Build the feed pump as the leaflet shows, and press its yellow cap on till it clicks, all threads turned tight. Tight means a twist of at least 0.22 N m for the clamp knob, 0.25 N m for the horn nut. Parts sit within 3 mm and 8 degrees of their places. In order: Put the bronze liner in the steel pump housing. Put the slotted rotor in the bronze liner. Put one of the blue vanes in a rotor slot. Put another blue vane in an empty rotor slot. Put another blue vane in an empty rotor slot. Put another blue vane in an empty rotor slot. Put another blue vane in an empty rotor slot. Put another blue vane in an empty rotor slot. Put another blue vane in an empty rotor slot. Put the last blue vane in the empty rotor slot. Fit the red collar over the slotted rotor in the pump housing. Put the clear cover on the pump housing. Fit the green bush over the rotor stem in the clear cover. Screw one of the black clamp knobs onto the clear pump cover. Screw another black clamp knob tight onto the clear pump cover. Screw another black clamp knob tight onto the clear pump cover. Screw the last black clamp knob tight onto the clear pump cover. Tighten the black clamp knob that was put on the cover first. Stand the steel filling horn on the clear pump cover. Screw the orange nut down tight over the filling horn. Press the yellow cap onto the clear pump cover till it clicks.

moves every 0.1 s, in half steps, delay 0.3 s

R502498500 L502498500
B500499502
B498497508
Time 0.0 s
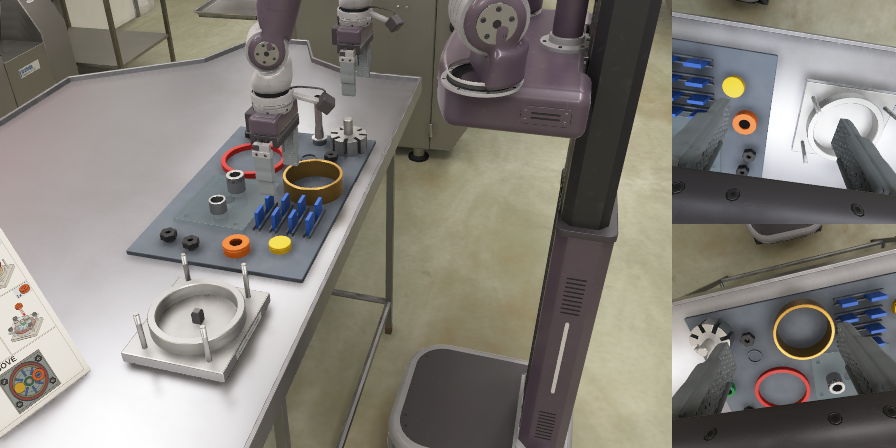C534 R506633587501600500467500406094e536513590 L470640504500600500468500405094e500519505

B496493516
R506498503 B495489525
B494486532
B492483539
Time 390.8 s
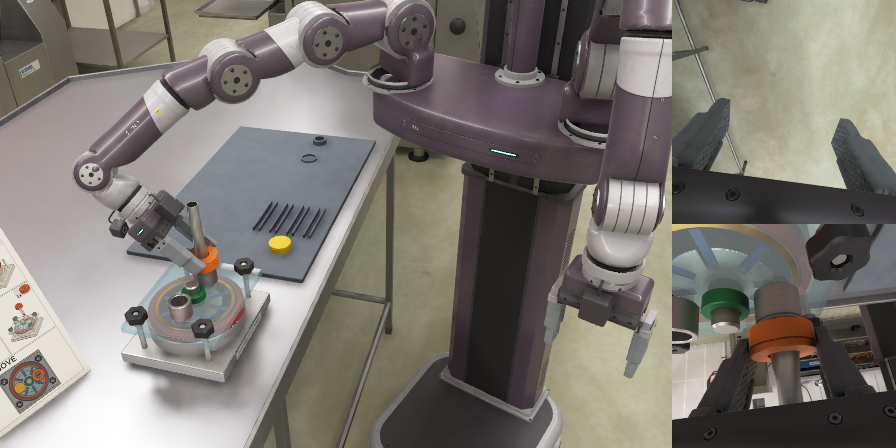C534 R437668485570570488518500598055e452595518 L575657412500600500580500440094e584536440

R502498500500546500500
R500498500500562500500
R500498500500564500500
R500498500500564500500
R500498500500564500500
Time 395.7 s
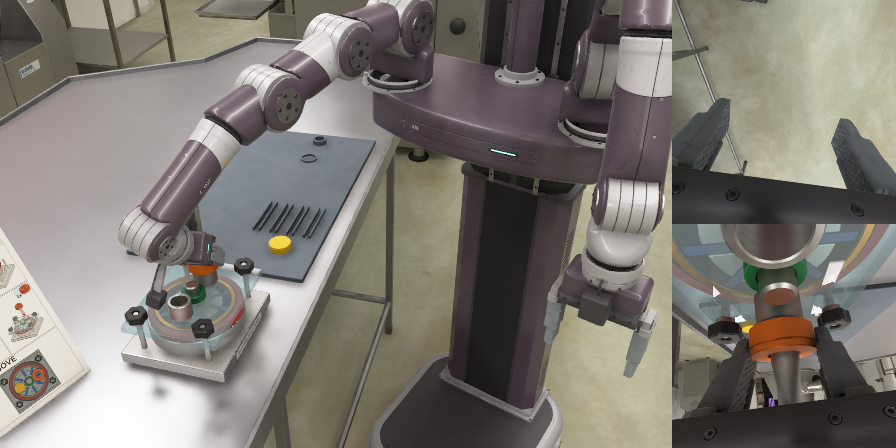C534 R435669488513570570401501517055e470597492 L575657412500600500580500440094e584536440

hold
hold
hold
R502498502500500500513
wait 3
R499498504500488502500
R499498504500458502500
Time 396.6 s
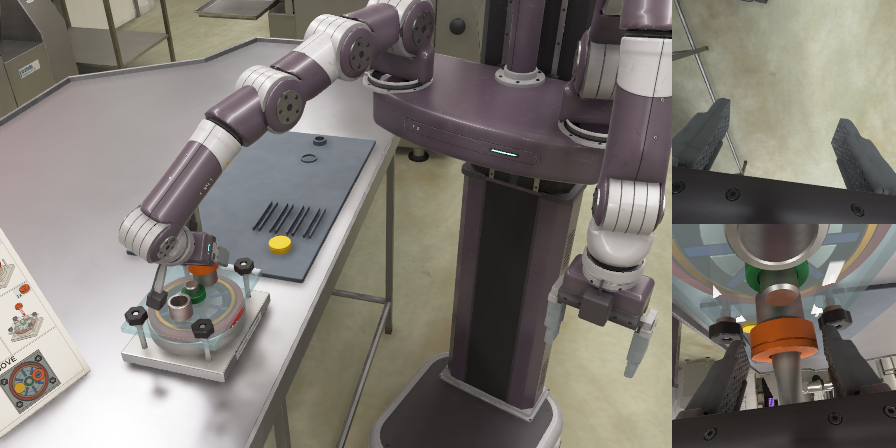C534 R435669488513570570401501517068e470597492 L576657412500600500580500440094e584536440

R500496500500434500500
R498496500500424500500
R498496500500422502500
R496496498498422502500
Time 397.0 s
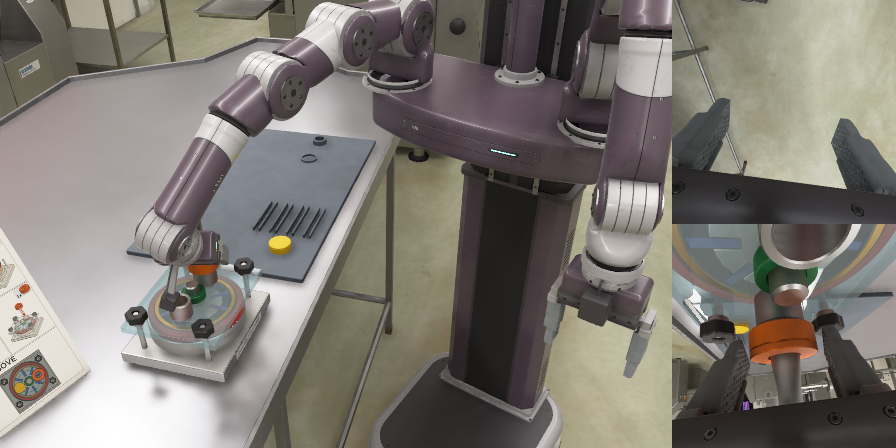C534 R435669488498570571400501496068e472591490 L575657412500600500580500440094e584536440

R494498497498422500500
R496498498500424500500
R496498498500424500500
R496498498500422500500
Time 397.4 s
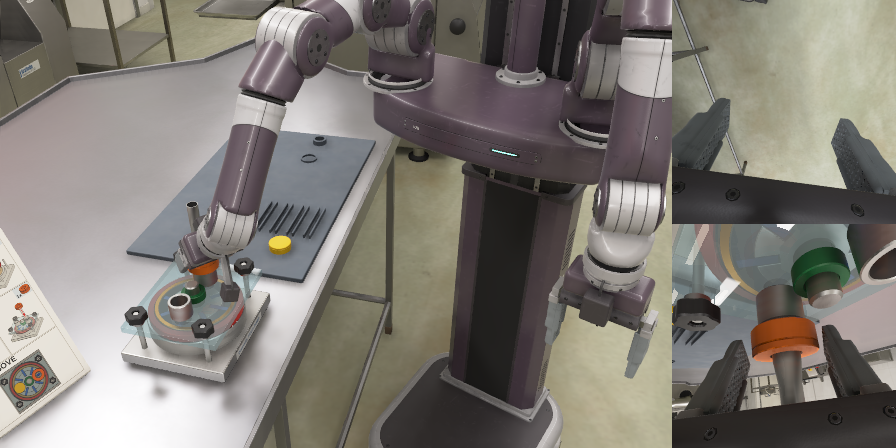C534 R434669488458570557419500441068e481574488 L576657412500600501580500440094e584536440

R498498498500422500500
R499498496500424500500
R499498496500422500500
R499498494500422500500
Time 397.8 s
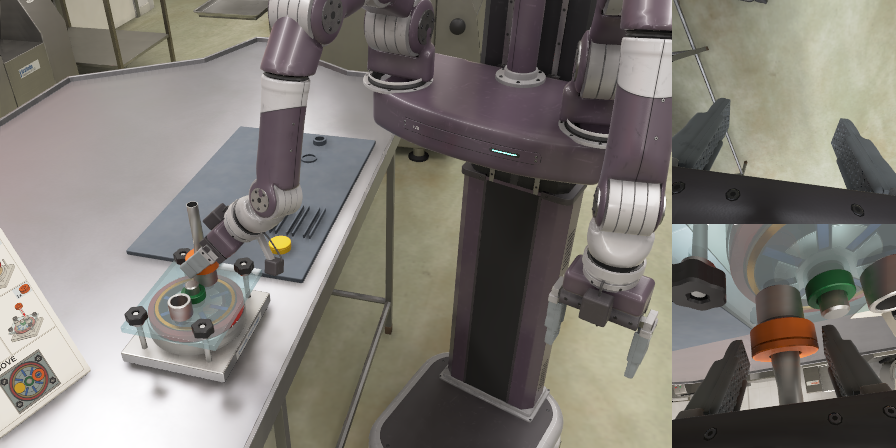C534 R433669487434570525465501406068e486564492 L576657412500600501580500440094e584536440

R499498494500422500500
R499498494498422502500
R501498496498422502500
R501496496498422500500
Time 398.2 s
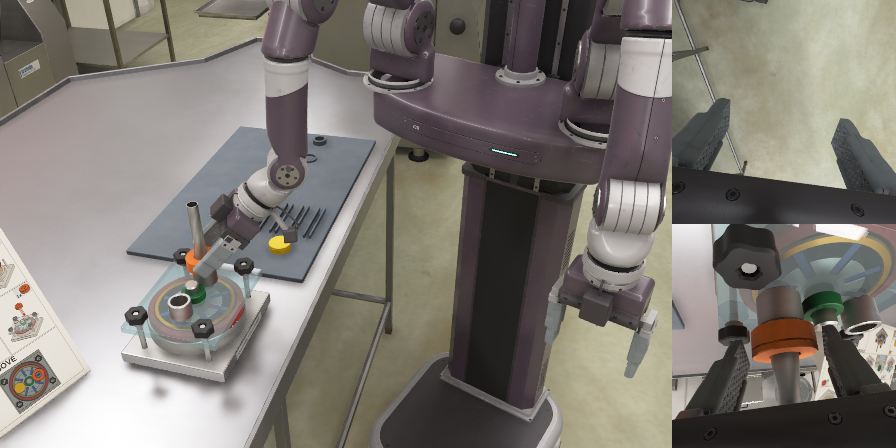C534 R433669486431571485523501403068e484560504 L576657412500600501580500440094e584536440

R501496496498420500500
R501496496498420502500
R500496498498420502500
R500496498500422502500
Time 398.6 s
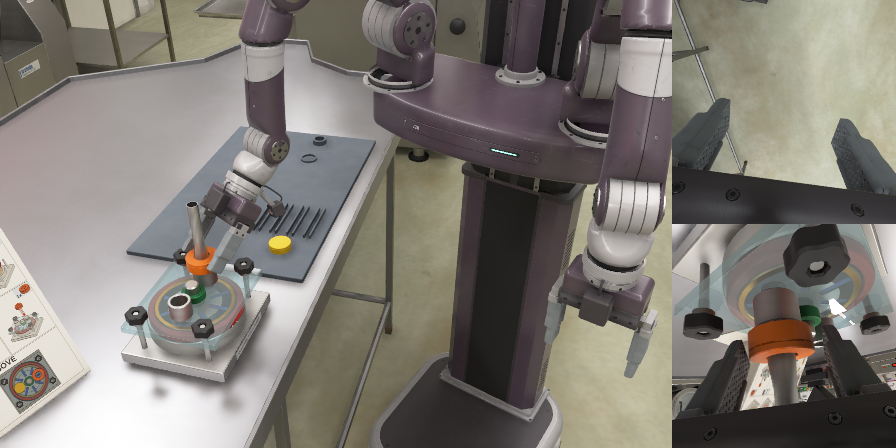C534 R434669485452571449573500431068e475560520 L576657412500600501580500440094e584536440

R500496500500422502500
R502496500498422500500
R504498501498420500500
R504500502500422500500
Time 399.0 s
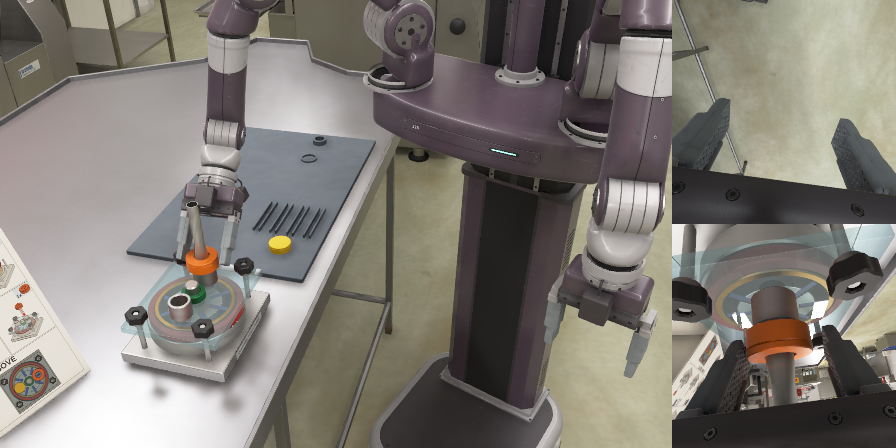C534 R435669484488571431599500483068e464562530 L575657412500600500580500440094e584536440

R505500505500422500500
R507498505500422502500
R507498505500422502500
R507500505500422500500
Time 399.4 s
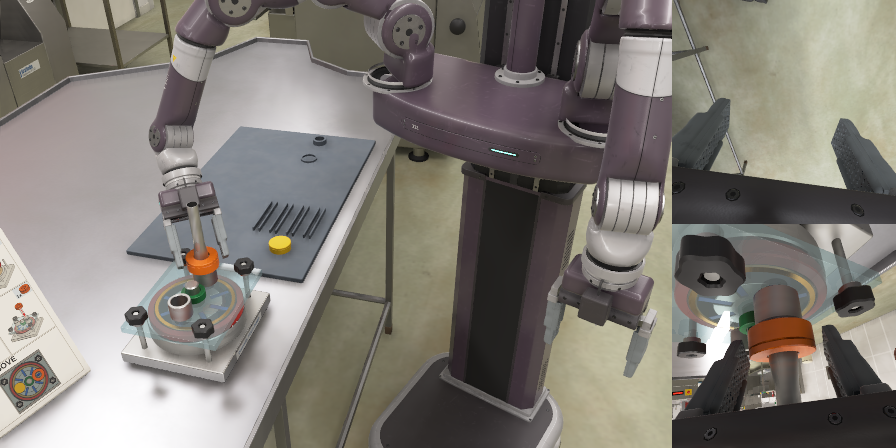C534 R436669484530570435591499541068e454568532 L575657412500600500580500440094e584536440

R507500505500422500500
R505498505500422500500
R505498505500436500500
R505500505500466500500
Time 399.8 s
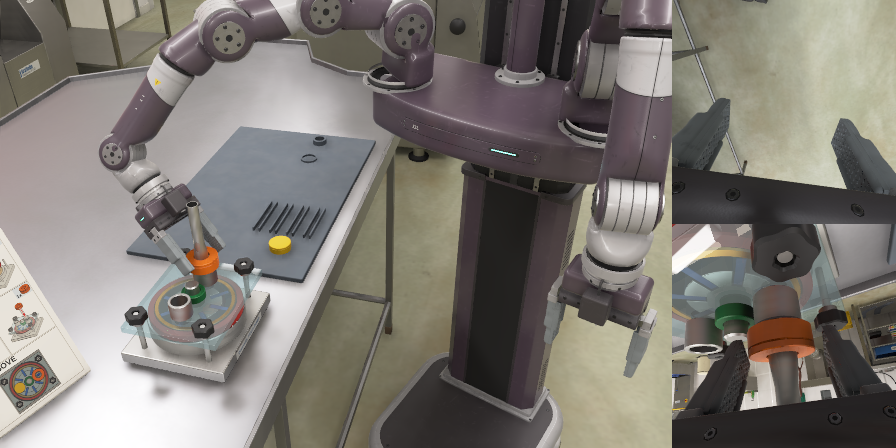C534 R436669485561570463552500585068e450581525 L575657412500600500580500440094e584536440

hold
hold
hold
hold
